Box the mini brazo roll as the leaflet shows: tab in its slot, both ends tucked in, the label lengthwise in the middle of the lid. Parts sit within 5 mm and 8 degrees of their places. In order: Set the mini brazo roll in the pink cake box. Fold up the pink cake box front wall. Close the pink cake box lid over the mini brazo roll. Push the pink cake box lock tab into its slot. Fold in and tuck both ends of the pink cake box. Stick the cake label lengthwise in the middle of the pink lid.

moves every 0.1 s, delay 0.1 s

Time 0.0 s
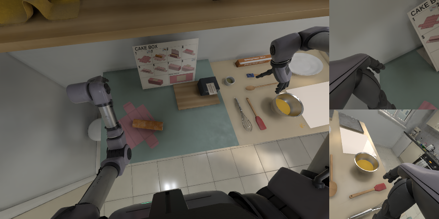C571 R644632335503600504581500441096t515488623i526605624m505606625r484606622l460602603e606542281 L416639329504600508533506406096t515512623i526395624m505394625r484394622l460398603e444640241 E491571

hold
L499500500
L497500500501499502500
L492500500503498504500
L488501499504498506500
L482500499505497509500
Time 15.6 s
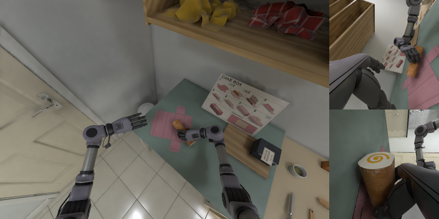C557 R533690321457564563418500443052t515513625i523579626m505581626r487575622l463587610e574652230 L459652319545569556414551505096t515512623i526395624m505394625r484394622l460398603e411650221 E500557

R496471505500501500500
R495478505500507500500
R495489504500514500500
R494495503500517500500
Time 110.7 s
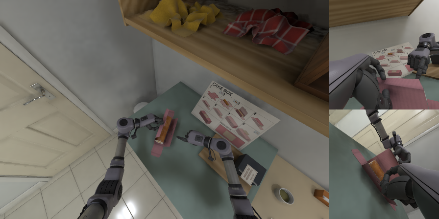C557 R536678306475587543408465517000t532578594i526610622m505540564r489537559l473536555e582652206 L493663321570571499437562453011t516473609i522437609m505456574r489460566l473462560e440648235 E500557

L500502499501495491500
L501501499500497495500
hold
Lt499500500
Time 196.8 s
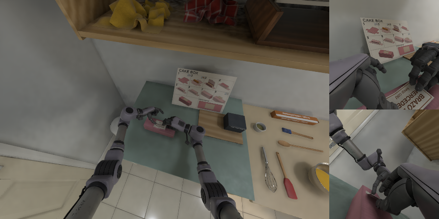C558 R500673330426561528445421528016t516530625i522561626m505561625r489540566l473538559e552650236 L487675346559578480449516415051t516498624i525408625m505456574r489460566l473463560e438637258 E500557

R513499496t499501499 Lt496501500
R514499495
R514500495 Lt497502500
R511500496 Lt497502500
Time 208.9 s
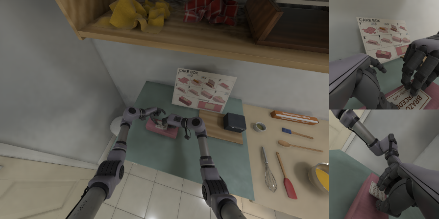C558 R502673330459590516417456534022t515528624i522565626m505565625r489540566l473538559e553648239 L491675344558579479448515416052t515499624i525408625m505456574r489460566l473463560e441637257 E500557

R504500498
R507500497
R509499497
R513497495
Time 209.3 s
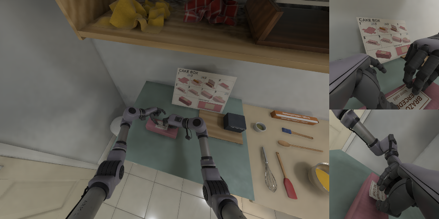C558 R503673329459590516417456534022t515528624i522565626m505565625r489540566l473538559e554649238 L491675344558579479448515416052t515499624i525408625m505456574r489460566l473463560e441637257 E500557

R516494494t500498500i500502500m500502500
R518491493t500497500i500504500m500504500
R518486493t500499500i500502500m500502500
R518483494t500496500i500504500m500504500
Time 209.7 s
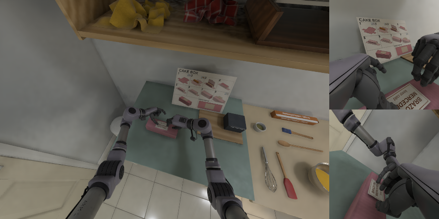C558 R510671327459590517417456534025t515527624i522567626m505567625r489540566l473538559e560649236 L491675344558579479448515416052t515499624i525408625m505456574r489460566l473463560e441637257 E500557

R518481494t500498500i500502500m500502500
R517482494t500495500i500505500m500505500
R516483494t500498500i500501500m500501500
R511487496t500496500i500504500m500504500
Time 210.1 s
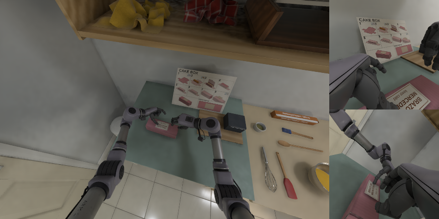C558 R518662324459590517417456534032t515523624i523571626m505571625r489540566l473538559e567649235 L491675344558579479448515416052t515499624i525408625m505456574r489460566l473463560e441637257 E500557

R507492498t500494500i501506500m500506500
R503497499t500493501i501507500m500507500
R501499499
Rt500497500
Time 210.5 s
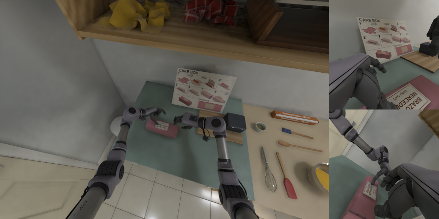C558 R522659323459590516417456534045t515517624i523577626m505577625r489540566l473538559e570649235 L491675344558579479448515416052t515499624i525408625m505456574r489460566l473463560e441637257 E500557

hold
hold
L500500499
L501495499
L504493499501501499500
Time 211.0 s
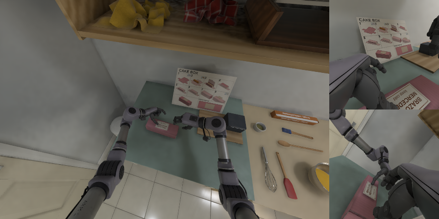C558 R522659323459590516417456534050t515514624i523579626m505579625r489540566l473538559e571649235 L491675344558579479448515416051t514499624i525408625m505456574r489460566l473463560e441637257 E500557

L508494498t501500500
L510499497t505501500
L509504496
L506507498
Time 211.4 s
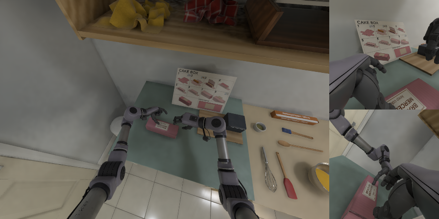C558 R522658323459590516417456534050t515514624i523579626m505579625r489540566l473538559e571649235 L494673344558578479448516416051t512499624i525408625m505456574r489460566l473463560e442638256 E500557

L502509499t501500500
L500506500t501500500
hold
L501499499
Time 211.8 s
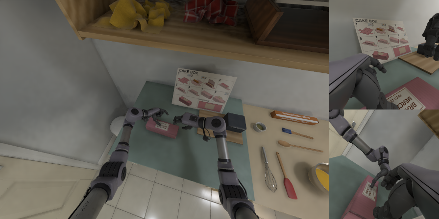C558 R522658323459590516417456534050t515514624i523579626m505579625r489540566l473538559e571649235 L496675343558578479448516416052t516500624i525408625m505456574r489460566l473463560e443638256 E500557

L501495498
L505493497t499500500
L509494497
L512499496
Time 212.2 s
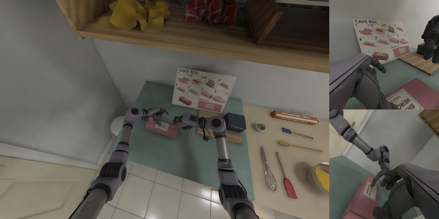C558 R522659323459590516417456534050t515514624i523579626m505579625r489540566l473538559e571649235 L497674343558578479448516416052t515499624i525408625m505456574r489460566l473463560e444638256 E500557

L511503496
L507507498
L502508500
L500506500
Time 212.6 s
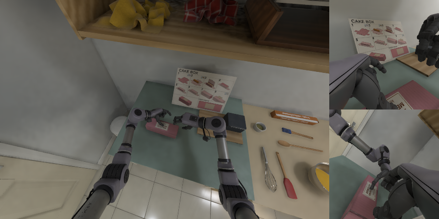C558 R522659323459590516417456534050t515514624i523579626m505579625r489540566l473538559e571649235 L501675341558578479448516416052t515499624i525408625m505456574r489460566l473463560e446639254 E500557

hold
L500499499
L501495499
L505492498
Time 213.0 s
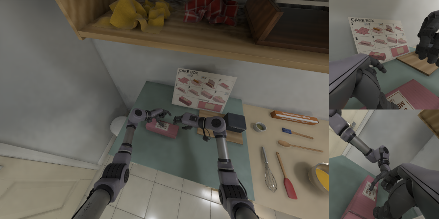C558 R522659323459590516417456534050t515514624i523579626m505579625r489540566l473538559e571649235 L501675341558578479448516416052t516499624i525408625m505456574r489460566l473463560e446639255 E500557

L510493497
L512499496
L512504495
L507507497
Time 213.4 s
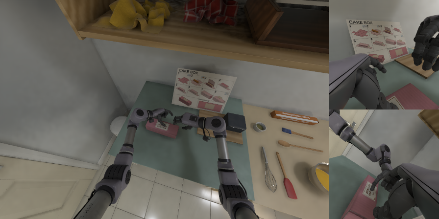C558 R522659323459590516417456534050t515514624i523579626m505579625r489540566l473538559e571649235 L505673340558578479448516416052t515499624i525408625m505456574r489460566l473463560e448640253 E500557

L502508500
L500506501
L500504500
hold
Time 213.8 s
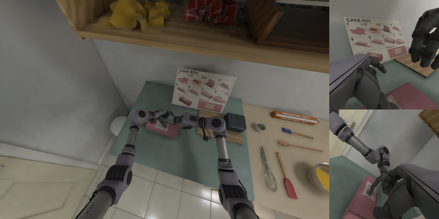C558 R522658323459590516417456534050t515514624i523579626m505579625r489540566l473538559e571649235 L506675340558578479448516416053t517500624i525408625m505456574r489460566l473463560e450640253 E500557

hold
R501499499t500499500i500502500m500502500 L500498498t497498500
R503498499 L499492499t497499500i500499500
R505497498t500496500i500505500m500505500 L493485502t498501500
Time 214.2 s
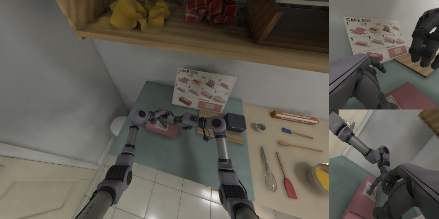C558 R522658323459590516417456534051t515514624i523580626m505580625r489540566l473538559e571649235 L506675339558578479448516416052t515499624i525408625m505456574r489460566l473463560e450640253 E500557

R507496498t500499500i500501500m500501500 L483480506t500501500
R508495497t500496500i500503500m500503500 L470478511t501504500i500496500
R509495497t500498500i500501500m500501500 L461478514t501501500i500499500
R508495498t500495500i500504500m500505500 L457479515t501503500i500497500
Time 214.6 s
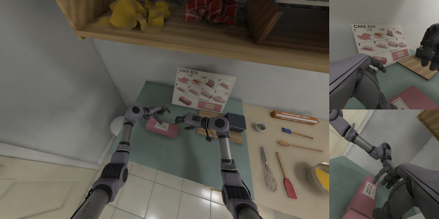C558 R525656322459590516417456534058t515510624i524583626m505584625r489540566l473538559e574648234 L497666343558578479448516416056t515502624i525405626m505456574r489460566l473463560e445639255 E500557

R508495497t500499500i500501500m500501500 L457479514t500501500i500499500
R509495497t500496500i500504500m500504500 L458480514t500504500i500496500
R509496497t500498500i500502500m500501500 L461481513t500501500i500499500
R509495497t500495500i500505500m500505500 L471486510t500503500i500497500
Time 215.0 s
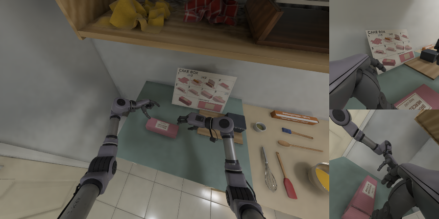C558 R529654321459590516417456534065t515507624i524587626m505587625r489540566l473538559e577647234 L478657349558578479448517416061t515505624i525402626m505456574r489460566l473463560e433633261 E500557

R507495497t500498500i500502500m500502500 L482492506t500505499i500495499
R506497498t500496500i500504500m500504500 L492497503t501507499i501494499
R504498499t500493500i501506500m500506500 L498499501
Rt500490500i501509500m500509500 Lt500502500i500498500
